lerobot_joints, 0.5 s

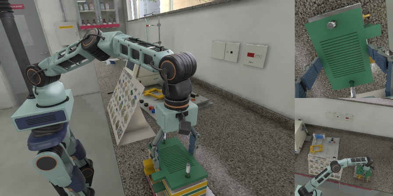R joints 36 67 -45 46 42 81 22, 446 -525 125, -1 2 -100, -100 -1 1, 109. Torso joints 450. Base. Camera 268 -865 498, 27 87 -41, 95 -32 -7
{"j1.pos": 35.8, "j2.pos": 66.6, "j3.pos": -45.3, "j4.pos": 45.8, "j5.pos": 41.6, "j6.pos": 80.6, "j7.pos": 22.5, "grip.pos": 79, "t1.pos": 450.0, "forward.pos": 0.0, "left.pos": 0.0, "turn_left.pos": 0.0}

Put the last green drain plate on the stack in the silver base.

{"j1.pos": 35.8, "j2.pos": 67.7, "j3.pos": -44.8, "j4.pos": 46.3, "j5.pos": 41.7, "j6.pos": 79.2, "j7.pos": 22.5, "grip.pos": 71, "t1.pos": 449.9, "forward.pos": -0.1, "left.pos": 0.0, "turn_left.pos": 0.0}
